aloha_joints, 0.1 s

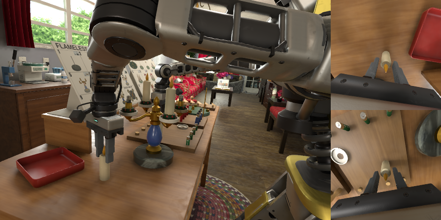R joints 92 41 -102 89 -89 79 -132, 494 -207 96, 1 0 -100, 0 100 0, 38. L joints 100 27 -119 81 -77 67 119, 511 156 74, 0 0 -100, 94 -34 0, 38. Torso joints 380. Base. Camera 186 566 340, 34 -91 -24, -93 -36 7
[1.739, 0.478, -2.082, 1.414, -1.339, 1.175, 2.076, 0.34, 1.603, 0.718, -1.780, 1.555, -1.548, 1.377, -2.306, 0.35, 0.380, 0.000, 0.000, 0.000]

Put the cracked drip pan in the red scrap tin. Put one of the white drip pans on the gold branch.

[1.820, 0.498, -2.045, 1.439, -1.295, 1.260, 2.071, 0.34, 1.678, 0.729, -1.737, 1.567, -1.495, 1.470, -2.309, 0.35, 0.380, 0.000, 0.000, 0.000]
